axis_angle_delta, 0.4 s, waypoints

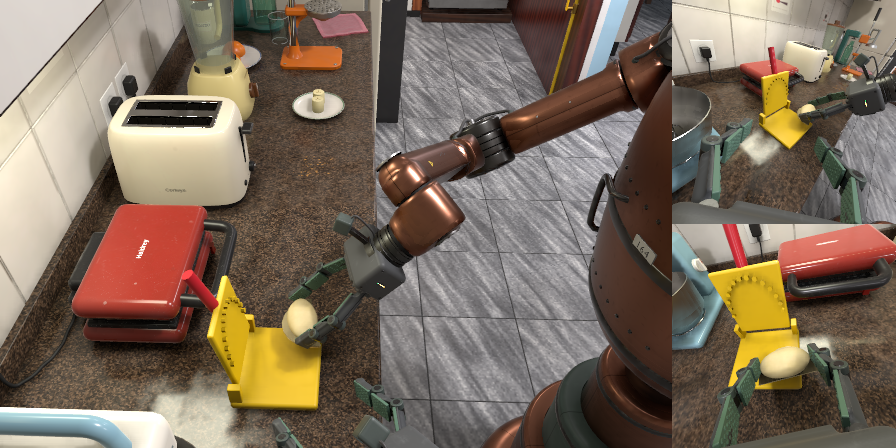R 667 47 76, 71 15 -69, 21 -98 1, 80. L 623 259 155, 51 -73 -45, -84 -54 -6, 105. Camera 594 617 798, 3 -74 -68, -100 -3 0

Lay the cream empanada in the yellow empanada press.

right position: 1.5 5.2 -1.4; rotation: 0.04 0.00 -1.00 11.9; gripper: 7.9
left position: 2.8 -5.2 -6.9; rotation: 0.68 0.29 -0.68 10.6
